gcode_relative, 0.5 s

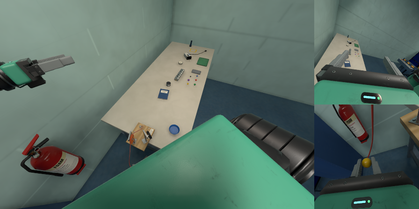R 291 55 823, 55 71 -45, 62 -70 -34, 29. L 540 58 1492, 29 -95 -7, -91 -30 29, 110. Camera 119 -37 1666, 54 -31 -79, -50 -87 0

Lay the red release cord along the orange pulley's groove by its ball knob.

T1 G91 G1 X72.7 Y-40.6 Z-46.8 A1.8 B0.1 C-16.5 S25.1
T2 G91 G1 X0.4 Y0.6 Z-0.2
